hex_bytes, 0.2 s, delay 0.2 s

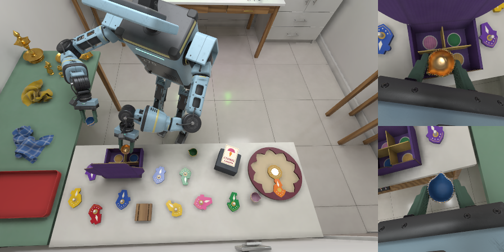R -512 936 539, 2 83 -56, -100 0 -2, 49. L -299 961 385, -16 84 -52, -95 1 31, 49. Base. Camera 1096, 3 88 48, 100 -3 0

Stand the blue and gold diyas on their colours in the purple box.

800800800800800800A297E79438648AD7FE6E3A3E800800800
